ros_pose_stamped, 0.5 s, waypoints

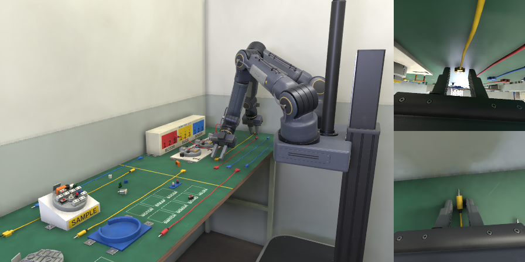R 408 -361 15, -1 -45 -89, -100 2 0, 26. L 417 153 15, 0 77 -64, -100 0 0, 33. Base. Camera -156 1398 483, 46 -85 -24, -88 -48 -1
right_pose: {position: {x: 0.4085, y: -0.3613, z: 0.0152}, orientation: {x: 0.681, y: -0.694, z: 0.164, w: 0.167}}
right_gripper: {position: 0.0255}
left_pose: {position: {x: 0.4169, y: 0.1531, z: 0.0153}, orientation: {x: -0.638, y: 0.641, z: 0.301, w: 0.302}}
left_gripper: {position: 0.0335}
base: {forward: 0.0000, left: 0.0000, turn_left: 0.000}

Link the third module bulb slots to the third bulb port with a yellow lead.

right_pose: {position: {x: 0.4073, y: -0.3616, z: 0.0127}, orientation: {x: 0.682, y: -0.693, z: 0.164, w: 0.166}}
right_gripper: {position: 0.0000}
left_pose: {position: {x: 0.4169, y: 0.1531, z: 0.0133}, orientation: {x: -0.635, y: 0.647, z: 0.295, w: 0.302}}
left_gripper: {position: 0.0005}
base: {forward: -0.0002, left: 0.0002, turn_left: 0.000}
